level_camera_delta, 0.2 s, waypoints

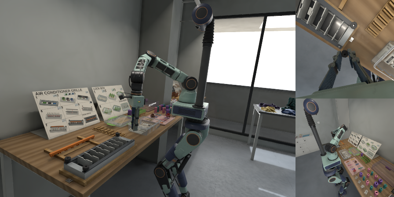R -50 325 899, 1 100 0, -38 0 92, 23. Base. Camera 1211, 1 17 98, 100 -8 0

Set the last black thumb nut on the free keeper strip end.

R496523476500477501477 B500500500
